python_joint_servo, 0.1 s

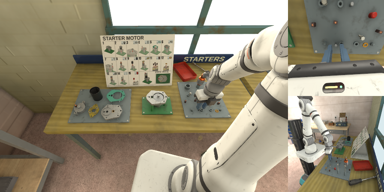R joints 6 11 132 0 37 -26, 424 -41 41, 0 0 -100, 35 -94 0, 21. Torso joints 407. Camera -3 167 605, 60 14 -79, 23 -97 0
arm.servo_j([0.110, 0.190, 2.304, -0.004, 0.645, -0.461])
arm.gripper.move(0.021)
torso.move(0.407)

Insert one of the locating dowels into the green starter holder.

arm.servo_j([0.109, 0.211, 2.310, -0.004, 0.618, -0.459])
